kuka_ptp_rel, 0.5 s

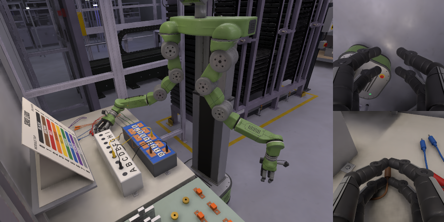R joints 41 -11 41 52 84 -67 25, 588 -379 847, 87 26 -42, 29 -96 1, 0, tips 18 -5 146, 18 6 146, -18 6 147, -18 -11 147. L joints 105 -30 52 52 154 88 -103, 3 490 670, 0 1 -100, 89 47 0, 24, tips 18 20 146, 18 -20 147, -18 -20 147, -18 20 147. Torso joints 738. Base. Camera 920 747 1586, -55 -67 -49, -75 66 -6

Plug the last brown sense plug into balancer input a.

R: PTP_REL {A1 -5.75, A2 -10.80, A3 11.33, A4 10.24, A5 -7.69, A6 -0.08, A7 14.57}
L: PTP_REL {A1 0.02, A2 0.08, A3 -0.05, A4 -0.07, A5 0.02, A6 -0.02, A7 -0.01}
L: GRIP(23.3)
